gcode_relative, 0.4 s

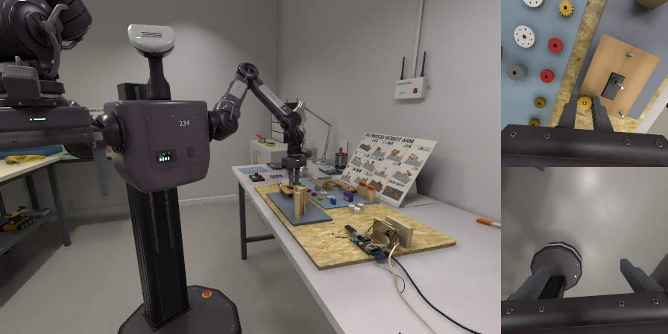R 426 -323 298, 0 0 -100, 0 -100 0, 110. L 176 544 72, 0 0 -100, -24 -97 0, 21. Base. Camera 847 -339 410, -72 66 -23, 68 73 -3

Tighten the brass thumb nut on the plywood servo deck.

T2 G91 G1 X-0.2 Y-0.3 Z0.0 A0.0 B0.1 C-2.2 S0.0
